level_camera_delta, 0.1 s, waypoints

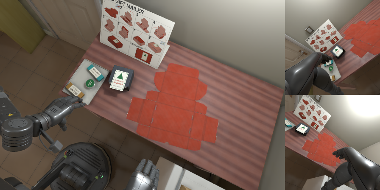R -15 585 -101, 1 100 0, 50 0 87, 96, tips 15 -12 123, 21 106 124, 4 106 125, -13 107 122, -28 104 102. L -266 671 115, 1 100 0, -50 0 -87, 96, tips 15 12 123, 21 -106 124, 4 -106 125, -13 -107 122, -28 -104 102. Base. Camera 1870, 1 96 29, 100 -1 0

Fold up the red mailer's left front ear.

R506503501500500501500 L505501501500500501500 B576380518
